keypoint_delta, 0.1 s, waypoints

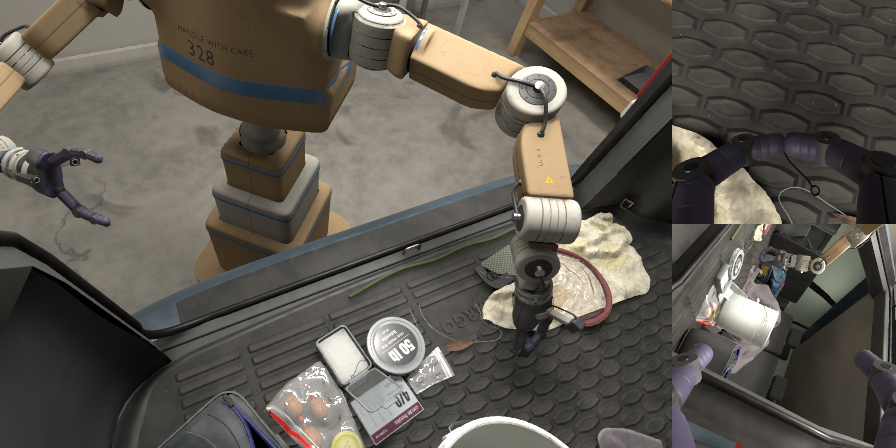R -391 583 464, 95 1 -32, 13 -91 38, 112, tips 0 -65 146, 0 64 147. L 431 753 252, 30 88 -36, -77 1 -64, 0, tips 0 7 130, 0 -5 131. Camera 800, 5 82 57, 100 -6 0

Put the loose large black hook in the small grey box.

R500501499502494502499503499t500500500i500500500 L470490501500500498500500498t500496498i500505497
